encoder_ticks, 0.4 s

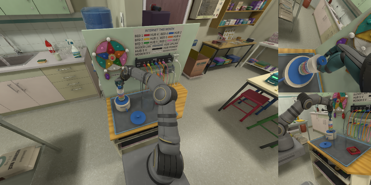R joints 26 49 52 67 -20 46 -29, 630 105 257, 1 0 -100, 75 67 1, 17, tips 12 19 105, 12 60 105, 6 36 62. Torso joints 570. Base. Head -18 44. Camera 19 133 766, 68 -22 -69, -31 -95 0
2345,2600,2639,2806,1822,2576,1721,17,12,19,105,12,60,105,6,36,62,570,0,0,2048,1843,2549

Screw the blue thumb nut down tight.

1956,2426,2169,2903,1606,2544,2679,1,14,30,102,14,48,102,6,36,60,570,0,0,2048,1844,2549
